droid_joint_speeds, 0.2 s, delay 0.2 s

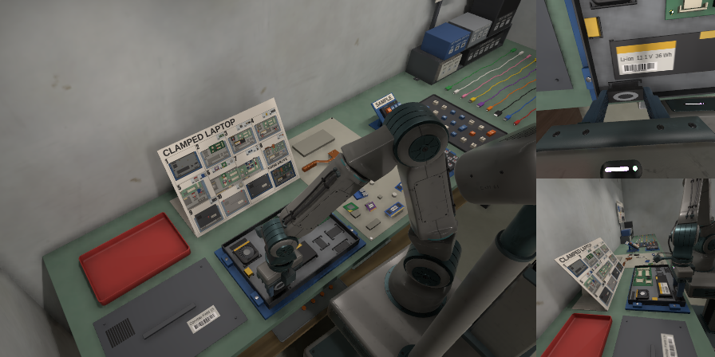R joints -25 16 37 127 -15 42 70, 258 319 61, 0 -1 -100, 5 -100 1, 55. Torso joints 440. Base. Camera -131 597 986, 58 -37 -73, -56 -83 -2

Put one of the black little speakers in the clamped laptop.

[0.00, 0.01, 0.00, -0.01, 0.00, 0.00, 0.00, 0.59, 0.000, 0.000, 0.000, 0.00]
